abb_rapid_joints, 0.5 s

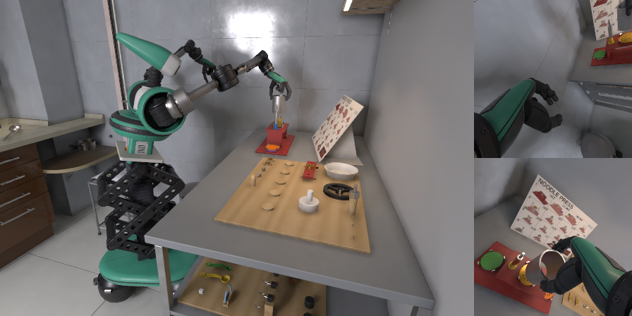R joints 131 13 -103 50 -102 94 -104, 697 -153 260, 1 1 -100, 71 -71 0, 64, tips 16 8 125, 24 87 126, 6 87 125, -10 43 56, -22 42 51. L joints 150 67 -92 114 93 -92 48, 468 240 329, 6 0 -100, -100 0 -6, 28, tips 16 -25 124, 24 -68 126, 6 -68 125, -10 -40 66, -22 -39 59. Torso joints 159. Base. Camera -146 -1323 447, 42 84 -35, 89 -45 0
T_ROB_R: MoveAbsJ [131.0,13.0,-103.3,50.0,-101.8,94.1,-103.7], vmax, fine, tool0;
T_ROB_R: g_MoveTo 64.2;
T_ROB_R: Set_thumb [16.0,7.8,124.6];
T_ROB_R: Set_index [23.6,87.2,125.6];
T_ROB_R: Set_middle [6.5,86.8,125.2];
T_ROB_R: Set_ring [-9.9,43.2,55.7];
T_ROB_R: Set_little [-21.9,41.8,51.0];
T_ROB_L: MoveAbsJ [149.8,66.6,-91.8,114.5,93.4,-92.4,47.8], vmax, fine, tool0;
T_ROB_L: g_MoveTo 28.4;
T_ROB_L: Set_thumb [15.7,-24.9,123.9];
T_ROB_L: Set_index [23.5,-68.4,125.6];
T_ROB_L: Set_middle [6.2,-68.1,125.4];
T_ROB_L: Set_ring [-10.2,-40.4,66.2];
T_ROB_L: Set_little [-21.8,-39.4,59.4];
Set_torso [159.1];
Set_base [0.0,0.0,0.0];

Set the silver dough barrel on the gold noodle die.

T_ROB_R: MoveAbsJ [128.3,15.9,-104.3,56.2,-103.0,91.7,-99.1], vmax, fine, tool0;
T_ROB_R: g_MoveTo 49.2;
T_ROB_R: Set_thumb [17.1,27.8,122.7];
T_ROB_R: Set_index [22.7,76.3,125.5];
T_ROB_R: Set_middle [6.5,77.9,124.3];
T_ROB_R: Set_ring [-10.2,42.6,55.7];
T_ROB_R: Set_little [-21.3,41.4,51.1];
T_ROB_L: g_MoveTo 28.3;
T_ROB_L: Set_thumb [15.6,-25.0,123.9];
T_ROB_L: Set_index [23.7,-68.6,125.6];
T_ROB_L: Set_middle [6.2,-68.1,125.5];
T_ROB_L: Set_ring [-10.3,-40.1,65.9];
T_ROB_L: Set_little [-21.5,-39.5,59.5];
